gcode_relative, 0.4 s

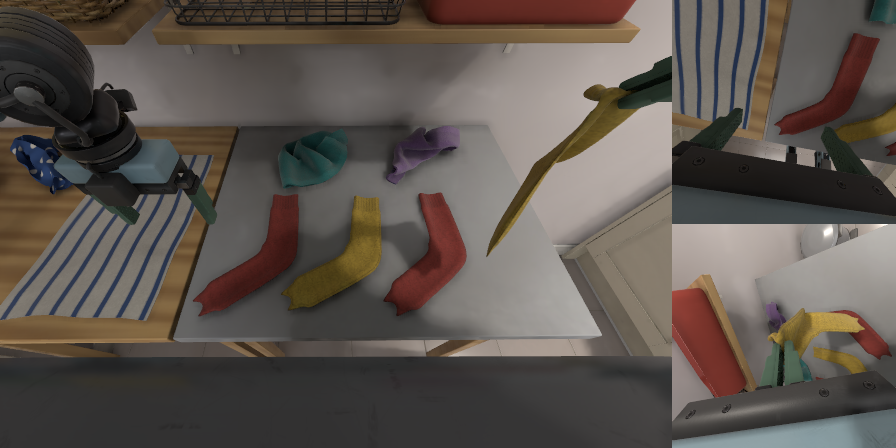R 437 -297 331, 62 -1 -78, -78 -1 -62, 5. L 421 249 152, 0 0 -100, 0 -100 0, 110. Base. Head 0 56. Camera 189 0 468, 56 0 -83, 0 -100 0

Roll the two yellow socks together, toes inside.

T1 G91 G1 X-0.3 Y66.5 Z12.5 A0.0 B-1.0 C0.4 S6.8
